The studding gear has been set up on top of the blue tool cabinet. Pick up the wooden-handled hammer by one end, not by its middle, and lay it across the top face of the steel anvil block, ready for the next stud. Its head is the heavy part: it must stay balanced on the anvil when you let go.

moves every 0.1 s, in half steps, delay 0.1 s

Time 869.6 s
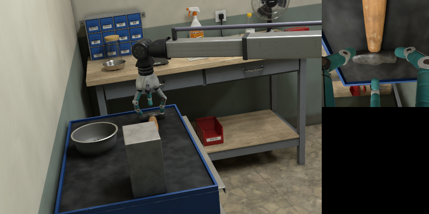C522 R474654631499600505411497545081t500451646i542524647m458524647e498592620

R500546500e500544500
R500528500e500528500
hold
hold
hold
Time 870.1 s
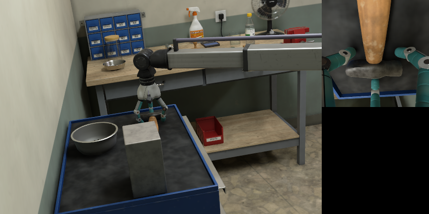C522 R474663631499600505411497545081t500451646i542524646m458524647e498601620

hold
Rt500502500i498499500m502499500
Rt500505500i496498500m504498500
Rt500505500i496498500m504498500
Rt500505500i496498500m504498500
Rt500505500i496498500m504498500
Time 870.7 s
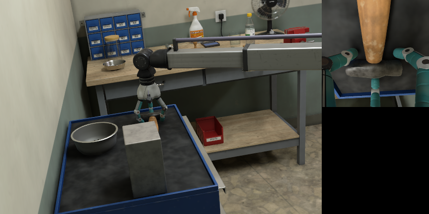C522 R474662631499600505411497545073t500456646i539523647m461522647e498601620

Rt500505500i496498500m504497500
Rt500505500i496498500m504497500
Rt500505500i496497500m504497500
Rt500505500i496497500m505498500
Rt500505500i496497500m505498500
